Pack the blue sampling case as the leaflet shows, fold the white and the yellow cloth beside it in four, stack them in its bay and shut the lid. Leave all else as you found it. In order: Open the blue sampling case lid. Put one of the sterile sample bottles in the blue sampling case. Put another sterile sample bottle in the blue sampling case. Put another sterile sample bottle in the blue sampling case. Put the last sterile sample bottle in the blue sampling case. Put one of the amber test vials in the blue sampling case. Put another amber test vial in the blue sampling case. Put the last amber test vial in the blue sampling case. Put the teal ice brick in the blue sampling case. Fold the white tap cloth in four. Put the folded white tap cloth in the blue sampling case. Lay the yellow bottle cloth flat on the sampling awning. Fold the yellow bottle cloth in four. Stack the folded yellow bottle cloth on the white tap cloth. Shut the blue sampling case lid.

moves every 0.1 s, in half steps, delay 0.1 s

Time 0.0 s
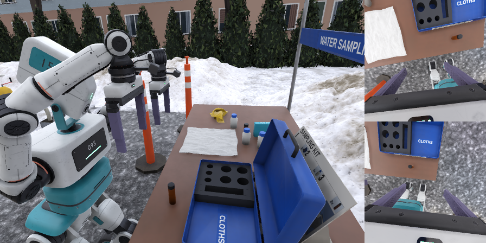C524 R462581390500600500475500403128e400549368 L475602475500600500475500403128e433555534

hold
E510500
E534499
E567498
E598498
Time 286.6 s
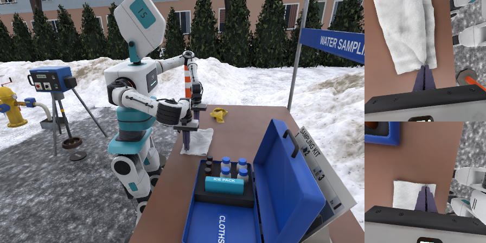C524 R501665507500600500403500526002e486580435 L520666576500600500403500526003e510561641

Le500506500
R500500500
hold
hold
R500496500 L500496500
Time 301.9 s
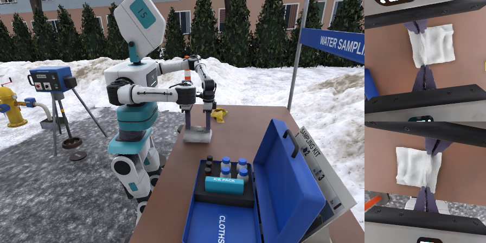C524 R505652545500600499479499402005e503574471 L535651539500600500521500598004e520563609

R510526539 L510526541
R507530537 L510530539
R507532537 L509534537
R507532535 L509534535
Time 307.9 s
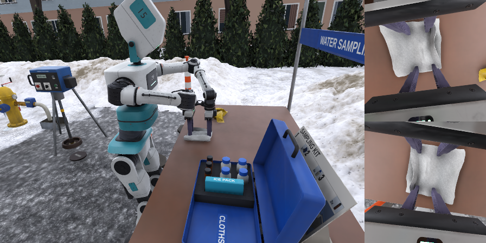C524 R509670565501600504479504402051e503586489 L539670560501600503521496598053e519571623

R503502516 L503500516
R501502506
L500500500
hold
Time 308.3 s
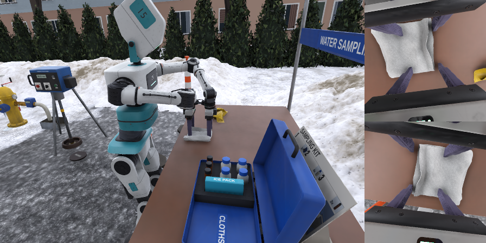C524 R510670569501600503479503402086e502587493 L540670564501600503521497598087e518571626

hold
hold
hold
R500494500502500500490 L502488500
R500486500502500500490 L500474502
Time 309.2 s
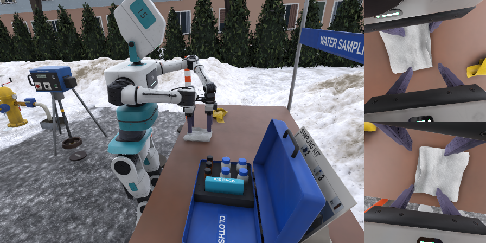C524 R510664569501600504479504402072e503584492 L540660565501600503520496598087e517566628

R498470482 L519448534498492502500e483478536
R500474474498498500500 L524456542498490502500e483482534
R501480468496498502500 L528460546498492500500e481484536
R501486464 L529464550498492500500
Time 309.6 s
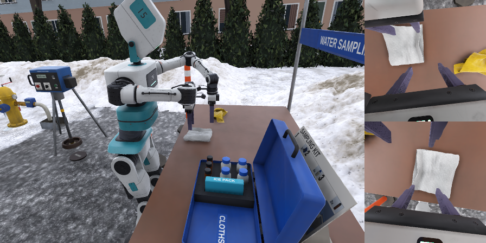C524 R510658564501600502480503402072e504580489 L545649573501600502514498599087e513561635

R504492461 L525468556498492502500
R511498463498500500500 L521470558498492500500
R513502465 L518474561500490500500
R515506464 L516478563502488500500
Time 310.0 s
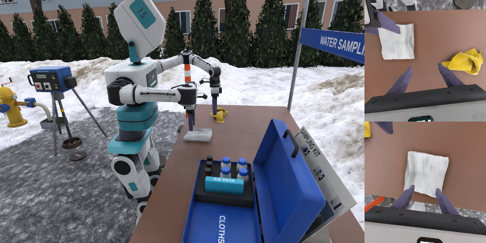C524 R511656556500600501481501402072e504578482 L550641585500600500508500600087e508559644

R519506466 L514478563500488500500e475492532
R521508468 L512480563500490500500e473492533
R521510470 L510484567502490500500e475498530
R522514472 L508486566502490500500e475502530
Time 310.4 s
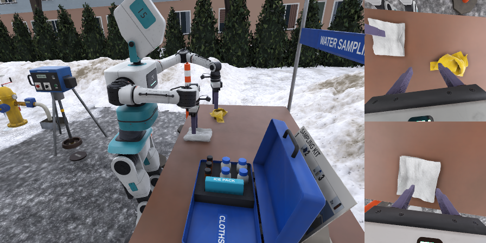C524 R515658548500600501481501402072e503579475 L553637599500600500499500600087e502558652

R518520480 L506490562500492500500e474502528
R513524487 L505494556500492500500
R507522493 L504498544
R506516495 L501500530500496500500
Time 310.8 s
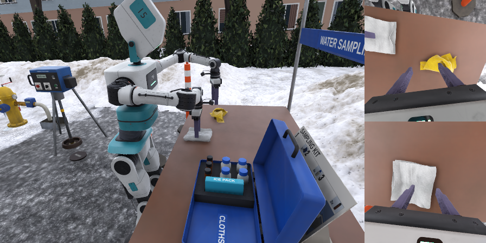C524 R518662544500600501481501402072e502581472 L554635611500600500493500600087e496559659

L499500516
R500502500
hold
hold
R502508500
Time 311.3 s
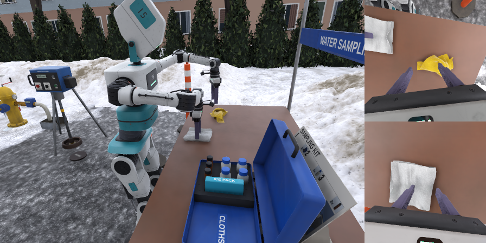C524 R519664544500600501481501402072e502582472 L555635616500600500491500600087e495559661

R502514500
R500518500502498498500
R500520502
R500520500502500500500
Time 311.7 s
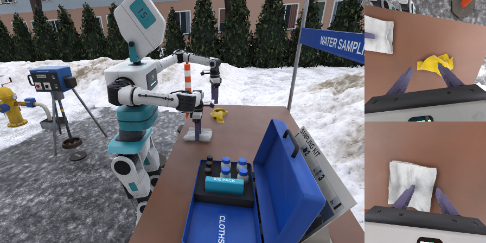C524 R519667544500600501481501402072e502583472 L555635616500600500491500600087e495559661

R500516500
R502510500
hold
hold
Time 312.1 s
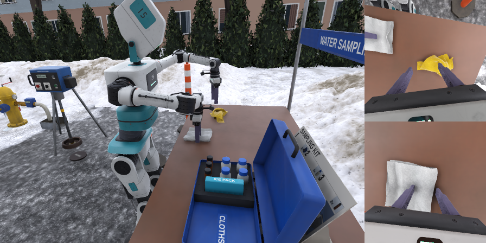C524 R520670544501600502481502402072e502585472 L555635615500600500491500600087e495559661

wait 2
R498502500
R500504500
R500504500
hold
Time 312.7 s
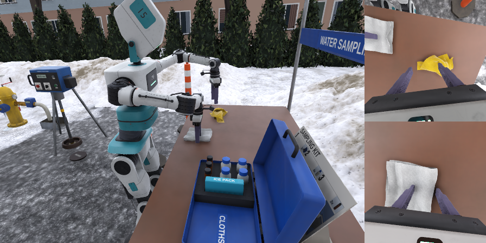C524 R520671544501600502481502402072e502585472 L555635615500600500491500600087e495559661

R500504500
hold
R500504500
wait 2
R501504508500500500482
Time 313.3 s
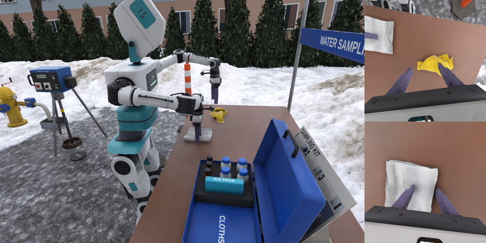C524 R520671544501600502481502402072e502585472 L554635615501600500491500600087e495559661

R501504516
R501502512
hold
hold
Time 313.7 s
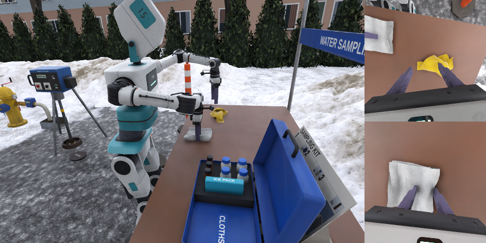C524 R520671546501600503481503402054e502586473 L554635616500600500491500600087e495559661

R500504498
hold
hold
R503504506498500500490
R503502514498500500490
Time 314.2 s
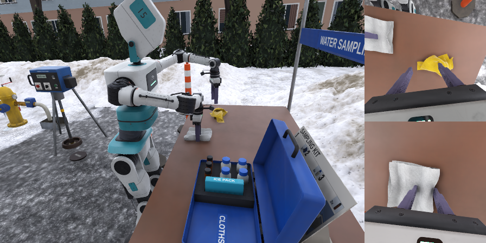C524 R520671546501600503481503402054e502586473 L554635615500600500491500600087e495559661

R501502512498500500490
hold
hold
R500504498500500500491
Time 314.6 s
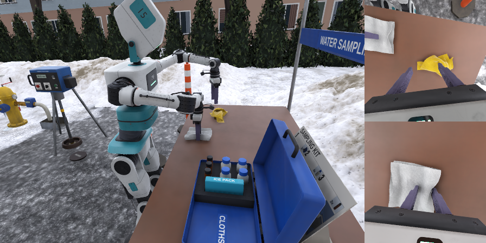C524 R520671549501600502481502402044e502586476 L555635616500600500491500600087e495559661

hold
hold
hold
R501504506498500500490
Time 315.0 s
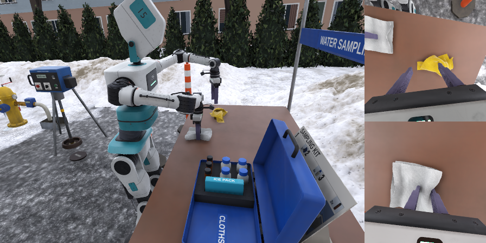C524 R520671549501600503482503402035e502586476 L554635615500600500491500600087e495559661

R503504512498500500490
R501504508500500502496
hold
hold
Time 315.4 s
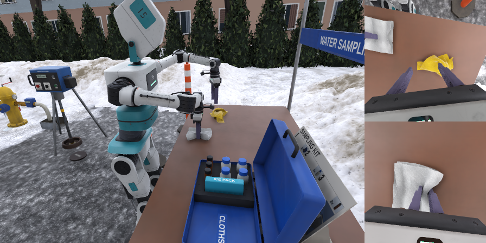C524 R521671550501600502481502402021e502586478 L554635615500600500491500600087e495559661

R500504502498500500495
R500504504
R500504504500500500495
R500504504
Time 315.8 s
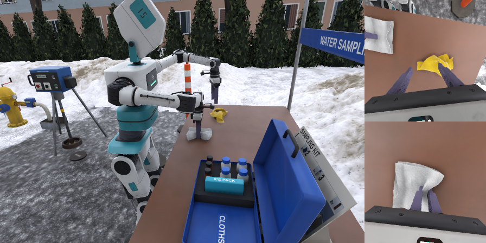C524 R521671551501600502481502402012e503586479 L554635615500600500491500600087e495559661

R500504502500500500497
R500504502
R500504502500500500497
hold
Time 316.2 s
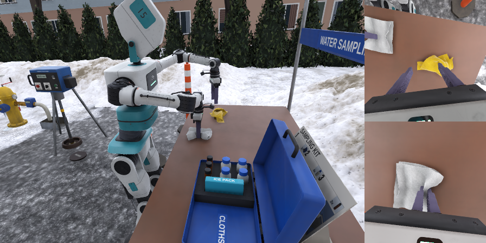C524 R521671551501600502481502402010e503586479 L554635615500600500491500600087e495559661

hold
R500490502
R500476504
R503466506498502500497
R503462508
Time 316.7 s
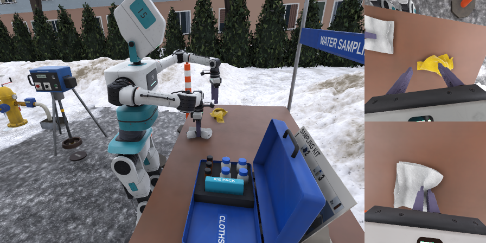C524 R521669551501600502481502402009e503585479 L555635615500600500491500600087e495559661

R503464508498500502500
R502470504498500502500
R500482502
hold
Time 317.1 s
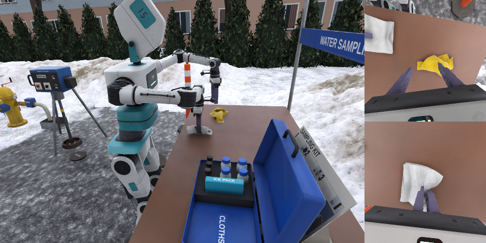C524 R521661553500600500481500402009e503581481 L555635615500600500491500600087e495559661

hold
hold
R500488500
R500474500
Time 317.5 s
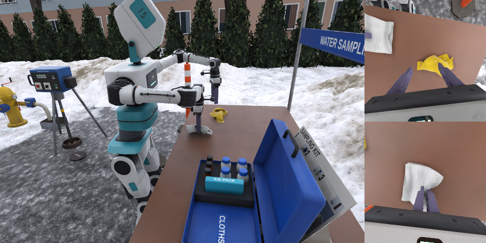C524 R521660553500600500481500402009e503580481 L555635615500600500491500600087e495559661

R502464500
R500462500
R500466498
R500470500
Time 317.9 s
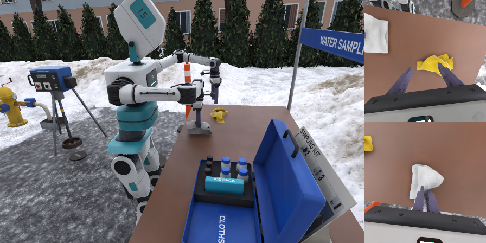C524 R521652553500600500481500402009e504577480 L555635615500600500491500600087e495559661

R500482500
R500494500498498500500
hold
R500500500500500500500
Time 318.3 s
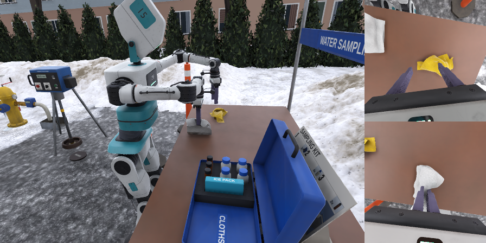C524 R521649553500600500481500402009e504574480 L555635615500600500491500600087e495559661

hold
hold
R500492500
R500480500
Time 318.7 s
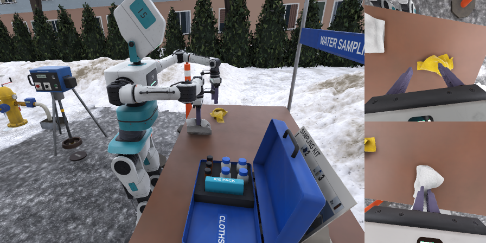C524 R521648553500600500481500402009e504574480 L555635615500600500491500600087e495559661

R500468498
R500462496
R501454492
R503444490
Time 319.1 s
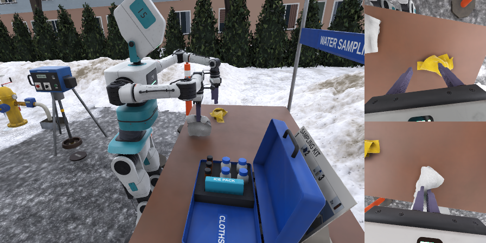C524 R521641552500600500481500402009e504571480 L555635615500600500491500600087e495559661

R502440480500500500500
R501440470
R504446457
R505452447500500500500
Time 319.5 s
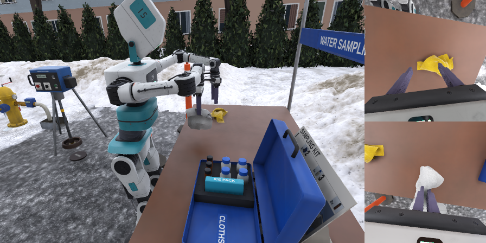C524 R522628547500600500481500402009e503565475 L555635615500600500491500600087e495559661

R507460443
R504466439
R506468437
R506472433
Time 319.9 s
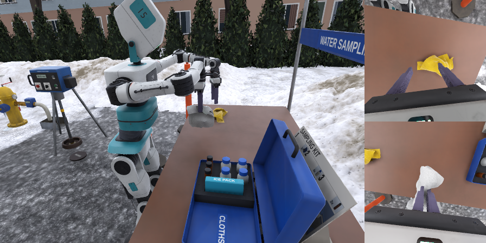C524 R523619534501600501481501402009e500561464 L555635615500600500491500600087e495559661

R506478433
R506480433
R506482431
R508486431
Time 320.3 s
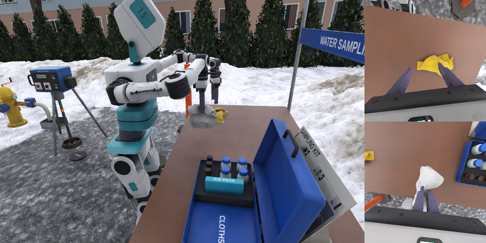C524 R524614519500600501481501402009e495559452 L555635615500600500491500600087e495559661

R508492429
R508494429
R508494429
R508496429
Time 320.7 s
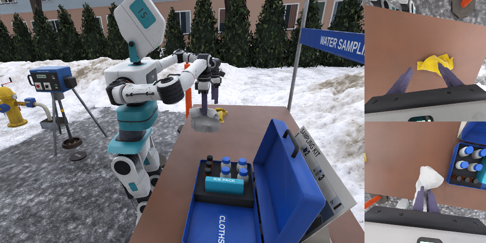C524 R526612505500600501481501402009e489560441 L555635615500600500491500600087e495559661

R508496431e466500459
R508496431e466498463
R510496429
R510498429
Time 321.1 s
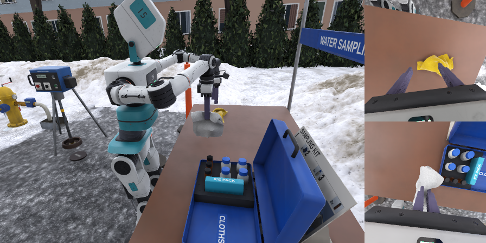C524 R528611488500600501481501402009e482560432 L555635615500600500491500600087e495559661

R508498429
R508498431
R508498433
R508498439
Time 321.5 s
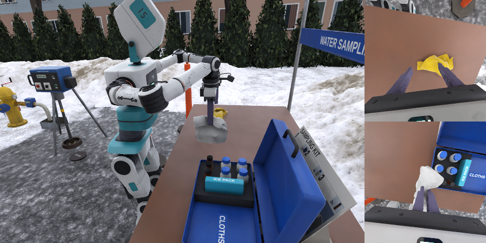C524 R530611472500600501481501402009e475562425 L555635615500600500491500600087e495559661

R507498447
R506500455
R505500465
R502500474
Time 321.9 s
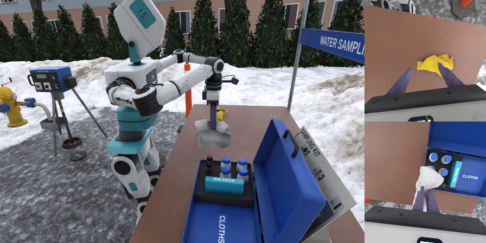C524 R531610462500600501481501402009e470563422 L555635615500600500491500600087e495559661

R501500486
hold
hold
hold
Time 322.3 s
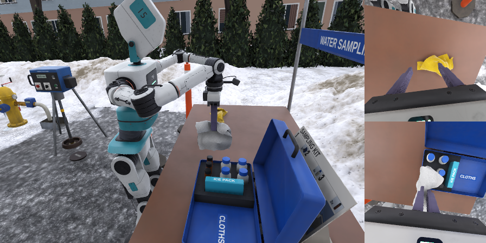C524 R531610458500600501481501402009e469563421 L555635615500600500491500600087e495559661

hold
R500500500 L502500498
R498500498500502500500 B500500502
R498500496 L504500496 B500500505
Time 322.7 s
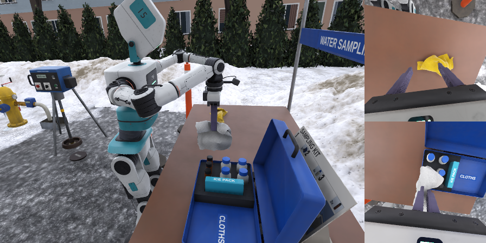C524 R531610458500600501481501402009e469563421 L555635615500600500491500600087e495559661

R495500494 L503500494500502500500 B500500508
R493500493500502500500 L505500490 B500500511
R491500489500504500500 L507500485500504500500 B500500514
R487500485500504500500 L511500481500504500500 B500500517
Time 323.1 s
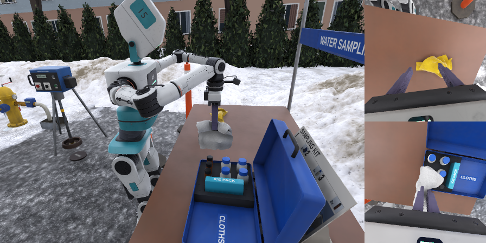C524 R533610460500600501482501402009e471564421 L554635617500600500490500599087e493559661

R485500481500504500500 L513500477500504500500 B500500519
R483500477500506500500 L515500473500506500500 B500500520
R479500473500508500500 L517500468500508500500 B500500521
R476500472500508500500 L518500466500508500500 B500500521
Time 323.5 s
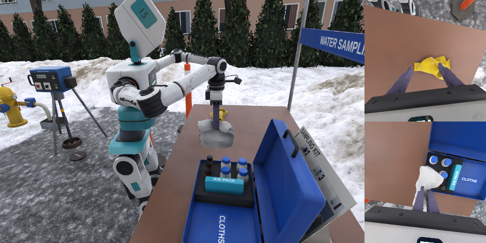C524 R534610462501600501484501401009e474564421 L553635620500600500488500599087e491559661

R476500470500508500500 L518500464500508500500 B500500522
R477498469500508500500 L519500464500508500500e527492471 B500500521
R477500469500508502500 L519500465500508500500 B500500520
R476500469500506502500 L520498463500508500500 B500500519
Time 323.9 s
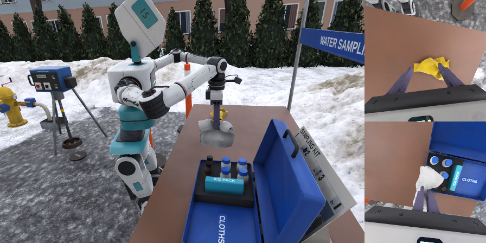C524 R535610463501600501484501401009e476565420 L552635620500600500488500599087e489558660

R476500470500506500500 L518500465500508500500 B500500518
R478500472498508500500 L519500469500506498500 B500500515
R480500474498508500500 L517500470500506498500 B500500512
R484498478500506500500 L515500472500506500500 B500500509
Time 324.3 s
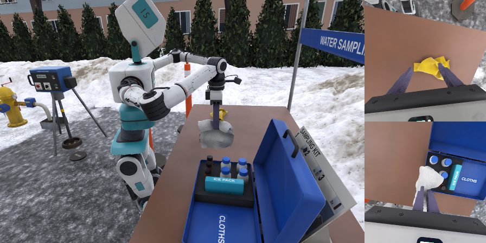C524 R534610462500600500484500401009e476566419 L552635620500600500488500599087e488558658

R486500482 L511500477500504500500 B500500507
R488500484500504500500 L508500485500504500500
R491500489 L508500487
R493500491500502500500 L508500489500502500500
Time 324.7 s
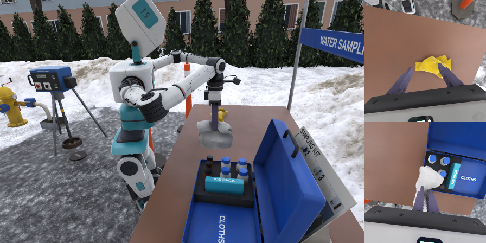C524 R533610460501600500482500402009e475567418 L554635617500600500490500600087e489558655

R495500493 L505500493
hold
hold
hold
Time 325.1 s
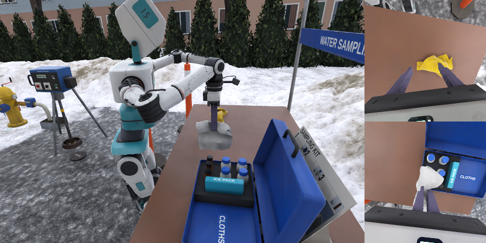C524 R532610459501600500481501402009e473567417 L554635616500600500491500600087e490558654

L500500500 E496499
E477494
E446488
E414481
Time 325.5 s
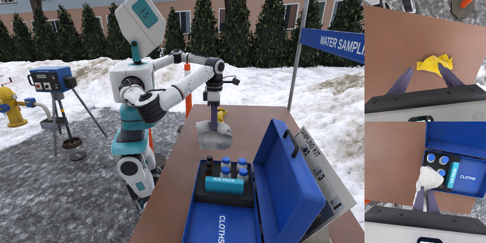C524 R532610459501600500481500402009e473567417 L555635616500600500491500600087e490558654

E396478
E397478
E418482
E451489
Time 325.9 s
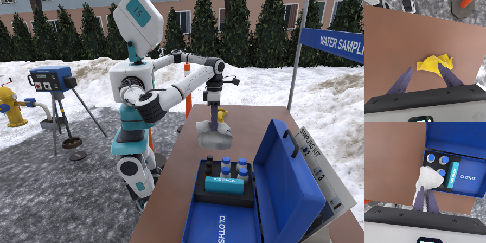C524 R532610459501600500481500402009e473567417 L554635616500600500491500600087e490558654

hold
hold
hold
hold
